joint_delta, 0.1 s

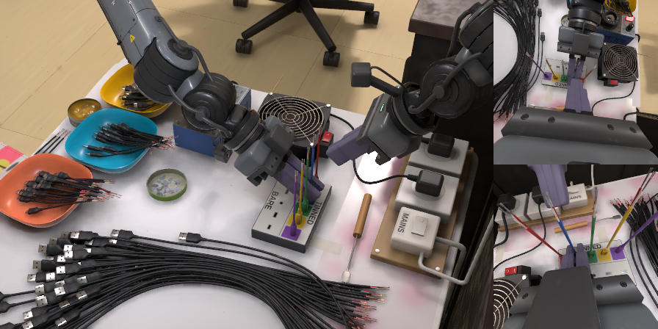R joints 21 19 -60 73 -33 -5 15, 407 70 40, 15 78 -61, 98 -20 0, 8. L joints 59 44 -95 91 -43 13 -152, 412 106 128, -13 -63 -77, -98 20 0, 0. Torso joints 337. Base. Camera 1107 116 780, -70 -15 -70, -19 98 -2

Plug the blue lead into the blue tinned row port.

R499499499501502491501492 L501501501502499500501501 B500500500
